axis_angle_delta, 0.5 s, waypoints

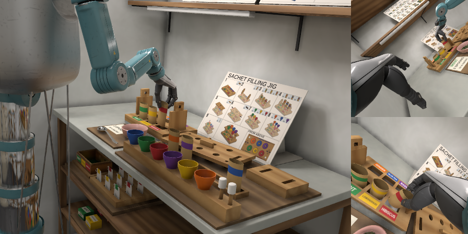R 416 -381 138, 7 8 -99, 77 -64 0, 18, tips 15 30 125, 21 63 125, 4 63 126. L 465 101 231, 27 -44 -86, -45 73 -51, 96, tips 15 12 123, 21 -106 124, 4 -106 125. Base. Camera -1029 -821 495, 93 25 -26, 28 -96 7

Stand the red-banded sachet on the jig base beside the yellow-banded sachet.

right position: -0.2 -0.1 -1.0; rotation: -0.87 -0.09 0.49 2.1; gripper: 0.4; thumb: 0.0 0.3 -0.1; index: 0.0 -0.2 -0.1; middle: 0.0 -0.1 -0.1
left position: 0.0 0.0 0.0
base: 0.0 0.0 0.0
